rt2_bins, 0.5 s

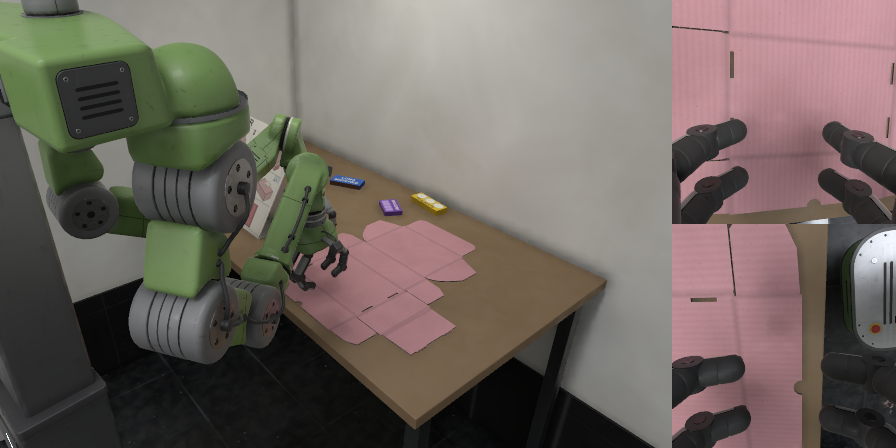R 428 -40 885, 9 -2 -100, -99 12 -9, 44, tips 18 -30 130, 18 30 130, -18 30 130, -18 -30 131. L 550 87 906, 17 -22 -96, -12 -97 20, 50, tips 18 33 146, 18 -33 146, -18 -33 146, -18 33 146. Base. Camera -217 -720 1541, 63 61 -49, 70 -72 0

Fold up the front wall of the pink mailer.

0 128 128 128 128 128 128 165 128 128 128 128 128 128 128 128 128 128 128 128 174 118 67 168 158 127 154 128 128 128 128 128 128 128 128 128 128 128 128 128 128 128
